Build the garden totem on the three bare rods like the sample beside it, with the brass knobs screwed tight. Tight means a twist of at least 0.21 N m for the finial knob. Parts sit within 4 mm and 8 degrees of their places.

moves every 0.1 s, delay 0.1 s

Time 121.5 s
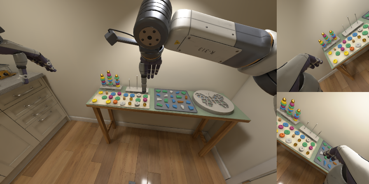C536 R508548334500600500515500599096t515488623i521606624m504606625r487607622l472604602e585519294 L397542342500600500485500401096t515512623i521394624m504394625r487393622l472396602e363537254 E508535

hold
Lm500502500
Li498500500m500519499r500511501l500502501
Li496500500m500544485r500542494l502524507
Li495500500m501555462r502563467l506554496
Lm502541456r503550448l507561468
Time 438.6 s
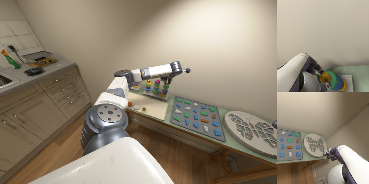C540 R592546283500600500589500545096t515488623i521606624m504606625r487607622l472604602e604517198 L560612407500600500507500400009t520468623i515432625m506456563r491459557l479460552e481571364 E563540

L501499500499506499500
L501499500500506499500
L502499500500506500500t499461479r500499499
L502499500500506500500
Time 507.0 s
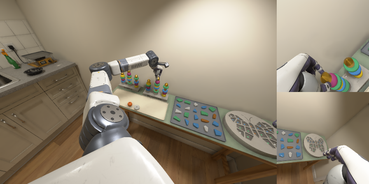C540 R592546283500600500589500545096t515488623i521606624m504606625r487607622l472604602e604517197 L542602416499600500437500422011t519469624i515431625m507455563r490457556l478458551e452559361 E563540

Lt500505500i500495500m500500501r500500501
Lt498514500i500490500m500501505r500503503l500501501
Lt497512500i500492500m500500506r500502506l501502505
Lt497508500i500499500m499500506r500501504l500502504
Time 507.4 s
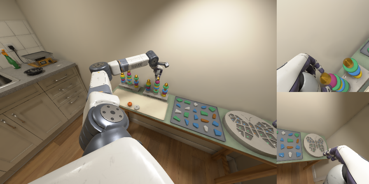C540 R592546283500600500589500545096t515488623i521606624m504606625r487607622l472604602e603517198 L542602416499600500436500423024t518479624i514423625m507456566r490459558l478459551e452559361 E563540

L500499501t498502500m499500506r500500506l501502504
L500493500i501503500l500501505
L498486499m500501503r500500504
L490482497
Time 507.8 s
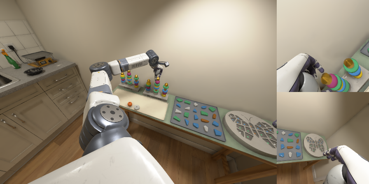C540 R592546283500600500589500545096t515488623i521606624m504606625r487607622l472604602e603517197 L542600416499600500436500423028t515483624i515423625m506456573r490460564l479461558e452559361 E563540

L480482494
L468485487
L459489479
L454491472e453470473
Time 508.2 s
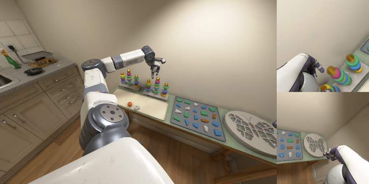C540 R592546283500600500589500545096t515488623i521606624m504606625r487607622l472604602e603517197 L533594412499600500436500423028t515483624i515424625m506457574r490460566l478461559e445555359 E563540

L456490469e456470469
L458490469e458474466
L462491471
L471493478
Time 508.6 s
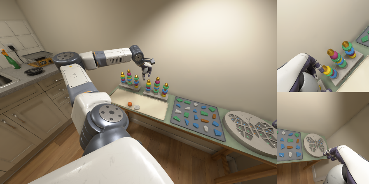C540 R592546283500600500589500545096t515488623i521606624m504606625r487607622l472604602e604517198 L515590400499600501437500423028t515483624i515424625m506457574r490460566l478461559e427543347 E563540

L480496486
L491498494
hold
hold
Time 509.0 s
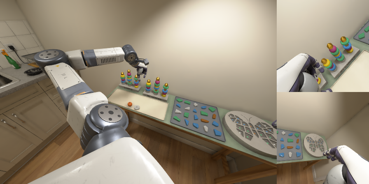C540 R592547283500600500589500545096t515488623i521606624m504606625r487607622l472604602e604517198 L508588395500600500436500423028t515483624i515424625m506457574r490460566l478461559e419538339 E563540

hold
hold
hold
hold
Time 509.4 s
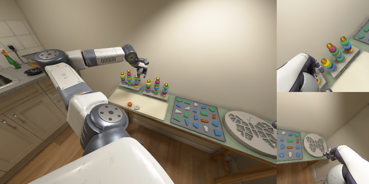C540 R592547283500600500589500545096t515488623i521606624m504606625r487607622l472604602e604517198 L509588395499600500436500423028t515483624i515424625m506457574r490460566l478461559e419538339 E563540

hold
hold
hold
hold
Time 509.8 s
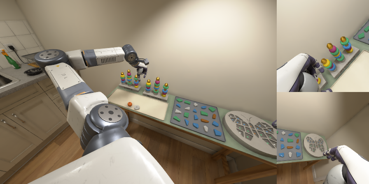C540 R592547283500600500589500545096t515488623i521606624m504606625r487607622l472604602e604517198 L509588395499600500436500423028t515483624i515424625m506457574r490460566l478461559e419538339 E563540

done
